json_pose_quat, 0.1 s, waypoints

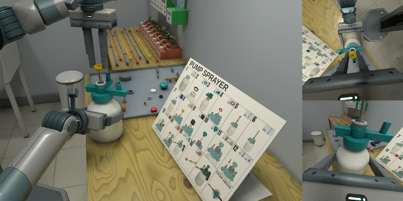R 456 188 93, 1 91 -42, 100 -1 0, 117. L 456 185 283, 0 0 -100, -100 -3 0, 31. Base. Camera 836 -485 593, -25 82 -51, 96 29 0
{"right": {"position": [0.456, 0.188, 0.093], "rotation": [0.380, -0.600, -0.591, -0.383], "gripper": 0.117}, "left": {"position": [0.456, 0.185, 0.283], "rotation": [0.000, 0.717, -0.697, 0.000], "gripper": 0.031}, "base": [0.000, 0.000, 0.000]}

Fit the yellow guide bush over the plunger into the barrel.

{"right": {"position": [0.455, 0.188, 0.094], "rotation": [0.381, -0.601, -0.590, -0.382], "gripper": 0.107}, "left": {"position": [0.456, 0.185, 0.273], "rotation": [0.001, 0.720, -0.694, 0.001], "gripper": 0.027}}
